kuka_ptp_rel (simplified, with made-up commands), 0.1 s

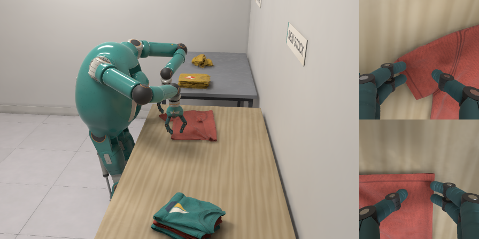R joints 76 51 -79 115 -107 78 69, 384 -121 46, 6 1 -100, -97 -23 -6, 36, tips 0 -27 145, 12 26 146, -12 26 147. L joints 74 60 -87 140 -113 79 112, 254 160 45, 0 1 -100, 97 24 1, 40, tips 0 29 146, 12 -28 146, -12 -28 147. Torso joints 486. Base. Camera 863 -2032 945, -22 90 -39, 97 24 1

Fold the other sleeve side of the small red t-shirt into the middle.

R: PTP_REL {A1 -0.31, A2 -0.12, A3 -0.19, A4 -0.01, A5 -0.44, A6 -0.18, A7 0.13}
R: GRIP(36.3)
L: PTP_REL {A1 -0.02, A2 -0.20, A3 -0.65, A4 -0.17, A5 -0.56, A6 -0.36, A7 0.19}
L: GRIP(40.0)
